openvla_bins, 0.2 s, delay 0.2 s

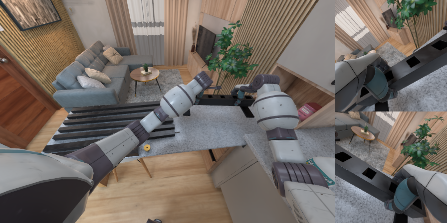R 494 -81 822, 1 70 71, 5 -71 70, 50, tips 22 25 153, 30 95 155, 6 96 155. L 211 -89 831, 0 69 72, -3 72 -69, 49, tips 21 -25 153, 29 -95 155, 7 -96 155. Base. Head 20 46. Camera 1514, 0 -69 -72

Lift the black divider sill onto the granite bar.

141 138 135 128 119 118 74 128 128 128 128 128 128 128 128 128 143 149 124 129 119 118 74 128 128 128 128 128 128 128 128 128 128 128 128 128 128
